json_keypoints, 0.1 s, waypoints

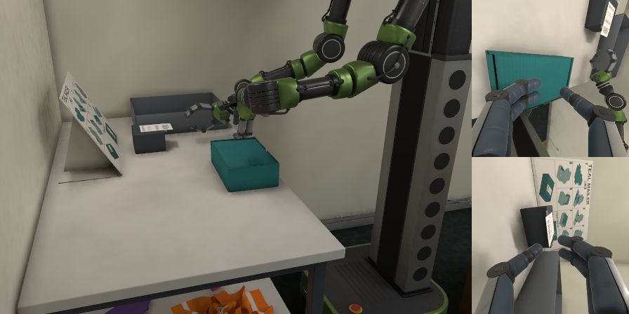R 654 -316 892, 99 0 -14, 14 -1 99, 24, tips 0 -21 145, 12 20 147, -12 20 147. L 582 62 976, 4 -60 -80, -2 -80 60, 29, tips 0 24 145, 12 -23 146, -12 -23 147. Base. Camera 933 1227 1375, -26 -89 -38, -96 28 0
{"right": {"points": [535.2, -315.5, 909.4, 650.8, -315.7, 870.5, 657.1, -316.0, 913.8], "thumb": [0.0, -21.1, 145.4], "index": [11.5, 20.0, 146.9], "middle": [-11.5, 19.7, 146.8]}, "left": {"points": [577.4, 134.4, 1071.9, 581.6, 42.4, 991.1, 582.4, 81.9, 961.3], "thumb": [0.0, 23.7, 145.4], "index": [11.5, -22.8, 146.4], "middle": [-11.5, -22.7, 146.6]}, "base": [0.0, 0.0, 0.000]}

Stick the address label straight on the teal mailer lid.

{"right": {"points": [578.1, -315.8, 894.5, 693.6, -315.7, 855.3, 700.0, -316.0, 898.9], "thumb": [0.0, -21.3, 145.4], "index": [11.5, 20.3, 147.0], "middle": [-11.5, 19.6, 147.0]}, "left": {"points": [578.6, 133.7, 1071.5, 582.9, 42.1, 990.2, 583.8, 81.6, 960.8], "thumb": [0.0, 24.0, 145.5], "index": [11.5, -23.1, 146.3], "middle": [-11.5, -23.2, 146.5]}, "base": [-0.3, 0.1, 0.000]}
